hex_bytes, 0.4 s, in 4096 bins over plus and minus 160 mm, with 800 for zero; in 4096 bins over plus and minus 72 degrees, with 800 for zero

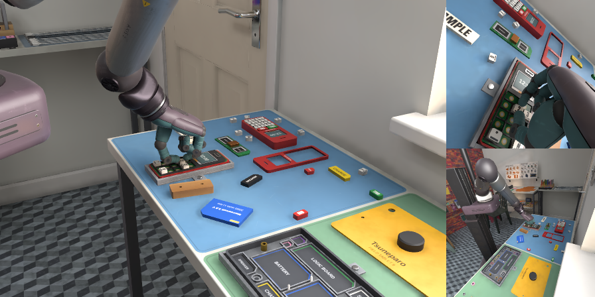R -80 432 879, 0 100 0, 89 0 45, 2, tips 18 34 107, 19 56 108, 6 45 63, -10 43 56, -22 42 51. Base. Camera 450, 0 41 91, 100 0 0

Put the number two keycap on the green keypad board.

800800800800800800F257FD7AA81E7F485B822800800800800800800800800800800800800
